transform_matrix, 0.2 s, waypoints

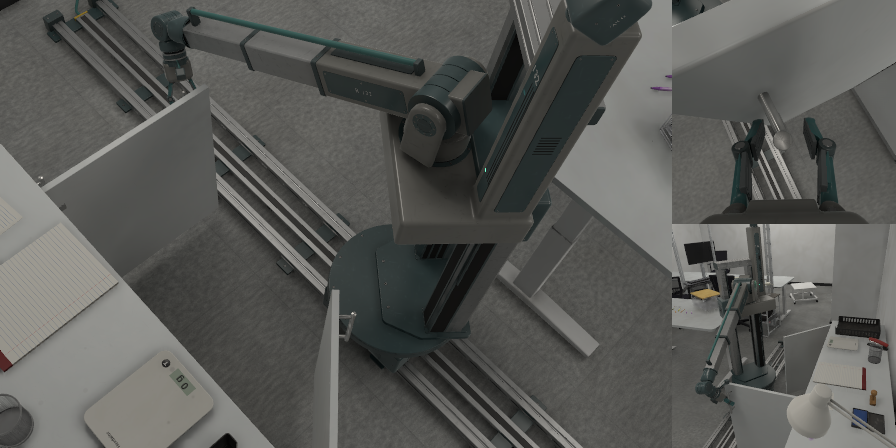R 626 -396 603, -15 54 -83, 96 27 0, 50. Base. Camera 448 947 2324, -11 -49 -87, -99 6 9
matrix: -0.222 0.963 -0.152 0.626 0.796 0.269 0.543 -0.396 0.563 0.000 -0.826 0.603; gripper: 0.050
base: 0.000 0.000 0.000

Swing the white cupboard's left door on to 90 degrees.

matrix: -0.209 0.968 -0.142 0.629 0.799 0.253 0.545 -0.408 0.563 0.000 -0.826 0.622
